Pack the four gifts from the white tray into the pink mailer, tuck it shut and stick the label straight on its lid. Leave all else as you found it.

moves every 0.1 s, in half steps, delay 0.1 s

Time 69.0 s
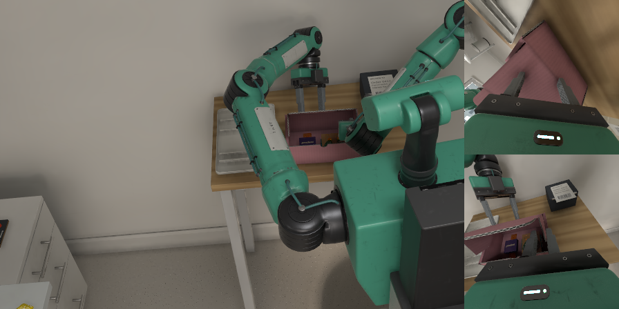C543 R548803587504553585600505493020e617726580 L516816617498575434578542545070e474757574

R532492491459502499500e584508509
R528484492462502499500
R522476496462500499500
R517464499462500501500
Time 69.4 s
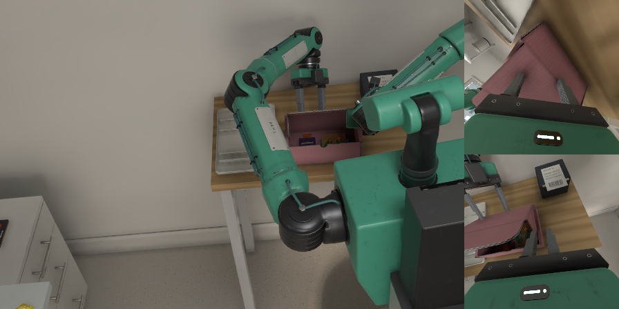C543 R554801586506574567600501490020e633728581 L517816617498575433578543545070e474757574

R513454503461500503500
R509446508462500504500
R505444510462500504500
R501446508462500504500
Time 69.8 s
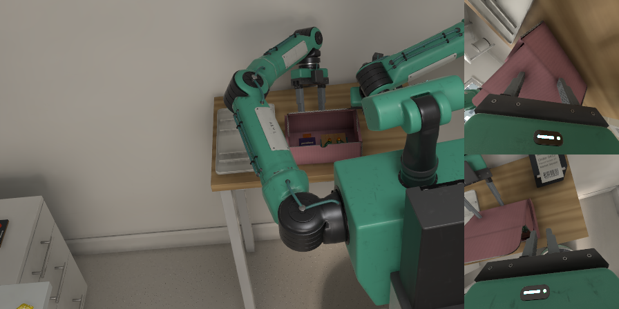C543 R557792587504590544600500490020e645730581 L517816617498575433578543545070e474756574

R490452505462500504524
R462460499463500503500
R427468493466500503500e433506516
R401480486469500502500e406508517
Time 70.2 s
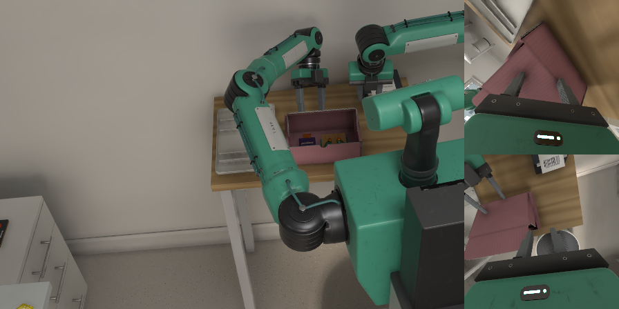C543 R552782588501598518600500490044e641732583 L517816617498575433578543545069e474756573

R389490481470500504500e393514516
R385496480472500502500
R392496481473500503500
R432496487
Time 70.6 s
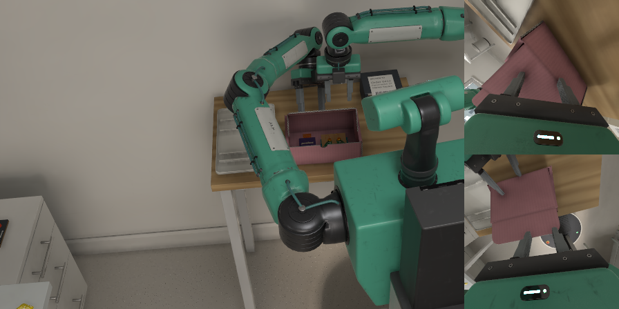C543 R529780585500600496600499490044e618736585 L517816617498575433578543545070e474756574

R476498495496500502500
R501498498
hold
hold
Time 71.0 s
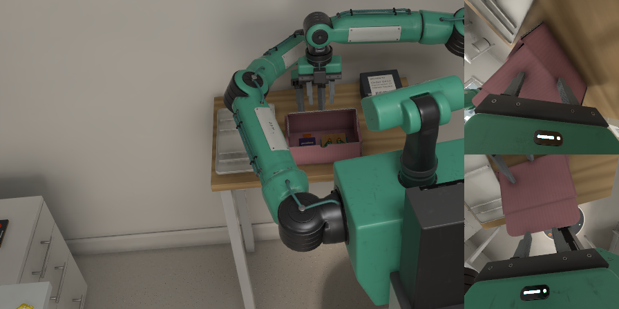C543 R523780584500600491600500490044e615736586 L517816617498575433578543545070e474756573

hold
R502514491500496500500 L501504496
R504530483500492500500
R504546471500492500500 L501506496
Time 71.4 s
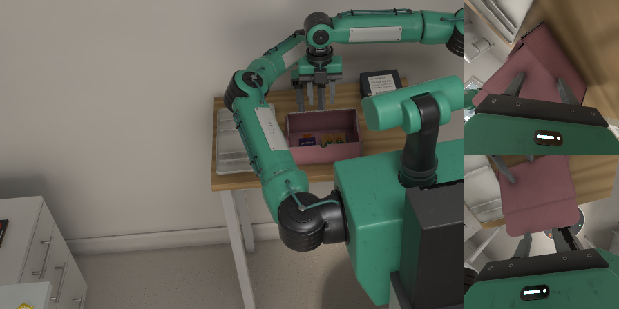C543 R523782583500600491600500492044e616738586 L517817617498575433578543545070e474757573

R503554463e503518508
R500564457500498500500
R498574459
R499584462
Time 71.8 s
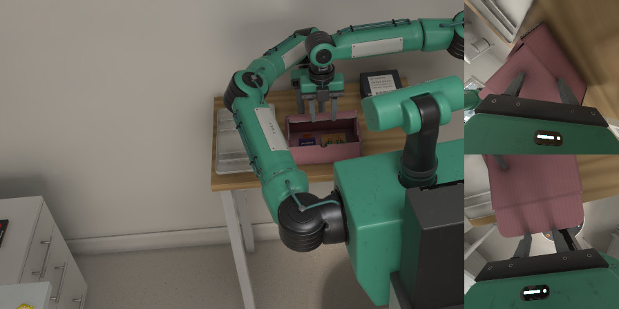C543 R523794575500600491600500495044e615742588 L517817617498575434578542546069e473757573

R499586467 L500504497
R500586476e494540513
R500586482e492540512
R502578489e494536510
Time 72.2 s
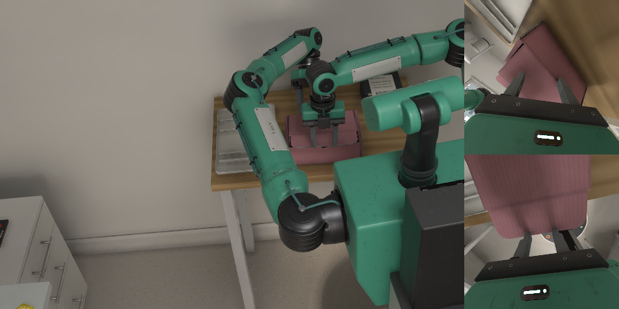C543 R523811569500600491600500495044e614750591 L517817617498575434578542546069e473757573

R501568493e495534509
R501560493e493532508
R501558493
R502540494
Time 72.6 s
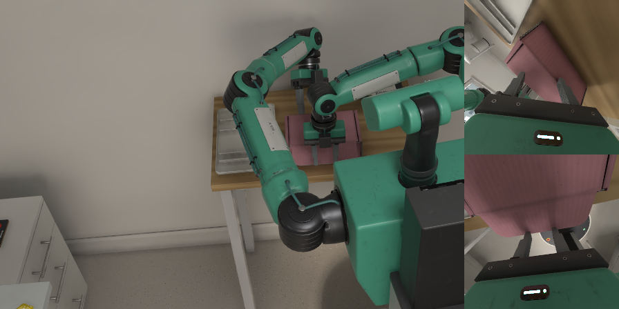C543 R523825568500600491600500495044e612756592 L517817617498575434578542546069e473757573

R502514501
R501488517502500501500
R503474534504500501500
R503462545508500499500
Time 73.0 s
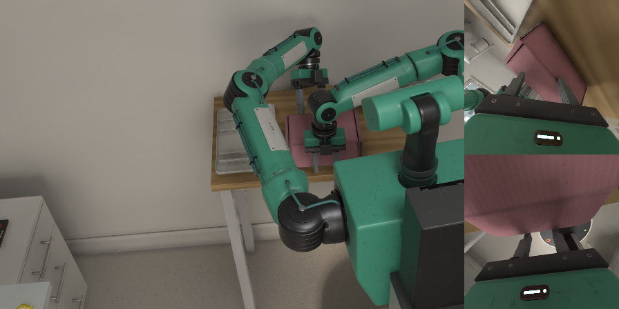C543 R523828569499600491600500496044e613757592 L517817617499575434578542546070e474757573

R503456545511502499500 L499502492499502502500
R503456545516502500500
R504462548521500500500
R504474551527500499500
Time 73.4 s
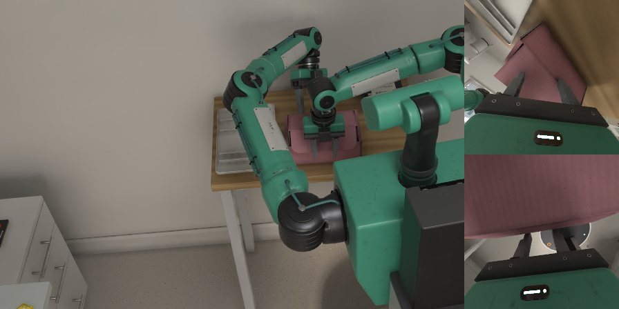C543 R523820578500600499600500496044e614751591 L517817617499575434578542546070e473756573

R505486549530500499500e496466489 L501504493502502501500
R504494532521500500500 L499506492511502502500
L499508489523502501500
L499510489531502501500e463470479
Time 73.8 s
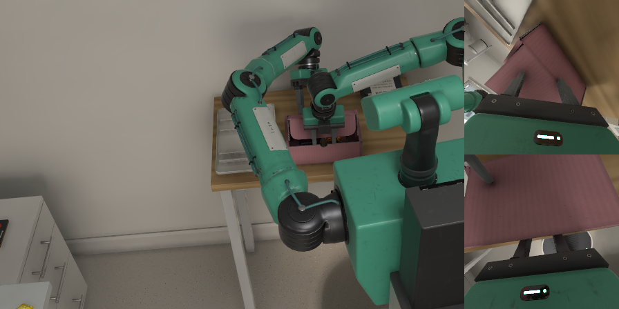C543 R524818586500599515600501496044e614746589 L517817617499579439578539549070e469754571

L499512489534502500500e461466475
R500494500500502500500 L498514490535500499500e458468472
L498514490535500499500
R500494487 L498516490537500500500
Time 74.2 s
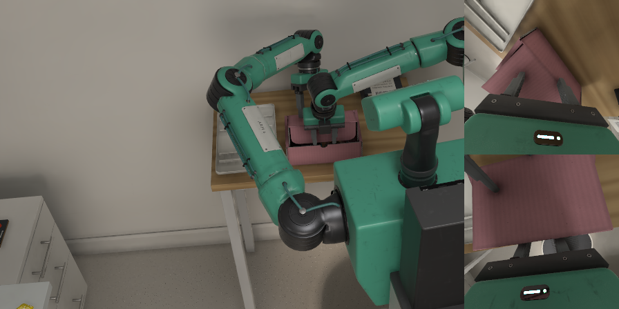C543 R524818586500599515600500496044e614746589 L517818616499592460579525556069e461746565

R499492473 L498518490537500500500
R497486466 L497518492538500499500
R503486466502500501482 L498520493537500500500
R525480471501500514500 L498520493534500500500
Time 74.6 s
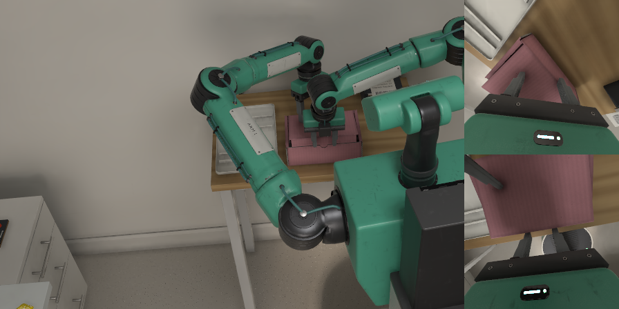C543 R523817580500599515600501496043e613744589 L517819615500599487579508561070e452741558

R548472481501500530500 L498518493531500501500e477486478
R563468491500500540500 L498516496519502503500
R566470496500498540500e642516498 L498510496
R572476509500498537500e649528489 L500496497
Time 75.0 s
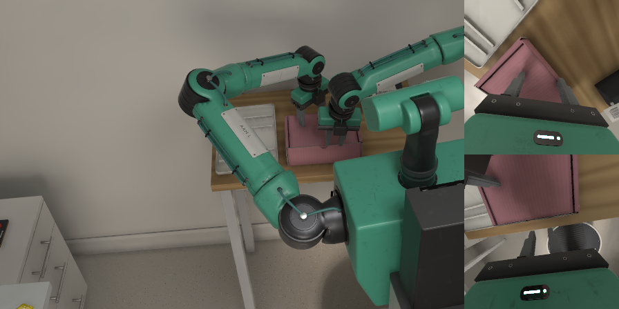C543 R533811577479596516598522496026e637745589 L517820615500600506579497561069e449738555

R575482523500500537500e655546480 L501476496498502499467
R581490541501500535500e659560468 L507462498494512498500
R586498556500498534500e657574456 L514458499490522497500
R589506566501498533500e650578442 L518466497487528497500
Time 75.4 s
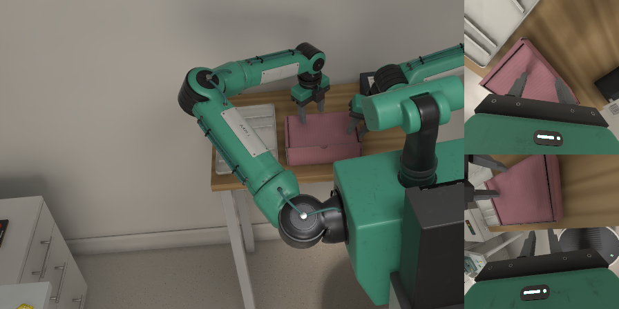C543 R549808583455588516589546497026e670756583 L517815615501600502582498557038e449737554

R587506567501500533500e633576432 L518468500486532498500
R587504567501500533500e619572423 L518468500484532497500
R587504567501500533500e605564419 L518468500484532497500
R589504566501500533500 L517468499484532497500
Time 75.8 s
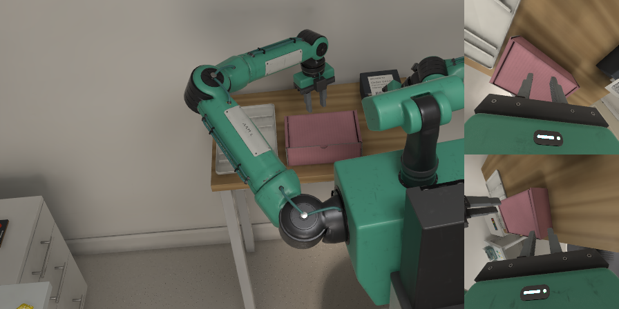C543 R567809597435574516575566498026e696771567 L521808615503600491593501537036e453738558

R587502564501498533500 L517468499484532497500
R587502564501498533500 L517468499485532495500
R584504565501500533500 L516468500487532497500
R576508562501500535500 L514468499486532498500e538502520
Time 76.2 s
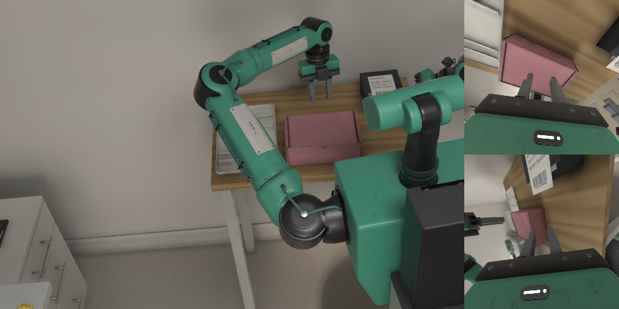C543 R585810611419557515557582498026e709782551 L525802616502598480599501514036e459739561

R562512556503498537500 L514470499486530498500e540500518
R539514541503498537500 L510480498491520498500
R513514527501498538500
R496518517501498538500
